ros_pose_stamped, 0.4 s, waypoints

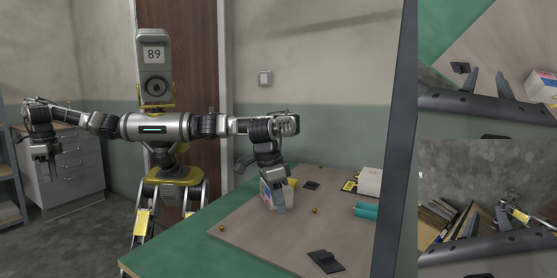R 349 -270 154, 0 0 -100, -89 -45 0, 36. L 380 469 114, 0 23 -97, -98 -20 -4, 39. Base. Camera 1009 408 434, -96 -19 -21, -19 98 -3
right_pose: {position: {x: 0.3489, y: -0.2703, z: 0.1545}, orientation: {x: 0.851, y: -0.526, z: 0.000, w: 0.000}}
right_gripper: {position: 0.0364}
left_pose: {position: {x: 0.3796, y: 0.4688, z: 0.1137}, orientation: {x: -0.770, y: 0.627, z: 0.074, w: 0.088}}
left_gripper: {position: 0.0392}
base: {forward: 0.0000, left: 0.0000, turn_left: 0.000}

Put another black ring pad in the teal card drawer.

right_pose: {position: {x: 0.3490, y: -0.2703, z: 0.1544}, orientation: {x: 0.851, y: -0.526, z: 0.000, w: 0.000}}
left_pose: {position: {x: 0.4483, y: 0.5715, z: 0.0808}, orientation: {x: -0.837, y: 0.547, z: 0.004, w: 0.012}}
